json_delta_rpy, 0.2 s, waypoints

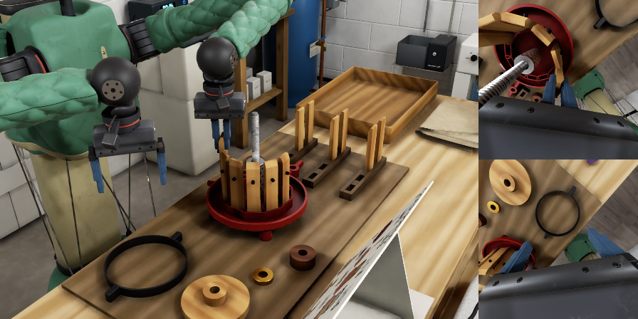R 767 -325 1095, 0 0 -100, -59 -81 0, 110. L 750 -55 1064, 0 0 -100, -80 -60 0, 11. Camera 1528 -812 1629, -60 63 -49, 73 68 -3

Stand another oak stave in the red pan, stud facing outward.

{"right": {"position": {"x": 0.3, "y": 0.3, "z": -0.1}, "rotation": {"roll": 0.0, "pitch": -0.3, "yaw": 0.2}}, "left": {"position": {"x": 0.1, "y": 0.5, "z": -8.6}, "grip": 0.00}}
